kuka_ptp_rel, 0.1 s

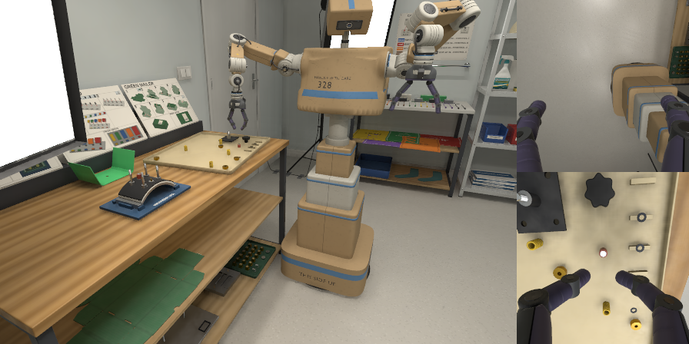R joints -19 114 1 125 -60 7 42, 256 -469 115, 0 0 -100, 0 100 0, 28, tips 0 -22 146, 0 22 146. L joints 144 35 -134 100 -75 39 -126, 388 332 286, 0 0 -100, 0 -100 0, 126, tips 0 75 146, 0 -74 147. Torso joints 500. Base. Camera 1585 293 485, -83 -41 -38, -43 90 -2

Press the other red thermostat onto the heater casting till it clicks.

R: PTP_REL {A1 -4.55, A2 -0.48, A3 1.22, A4 -1.06, A5 2.13, A6 -2.15, A7 -0.60}
R: GRIP(28.1)
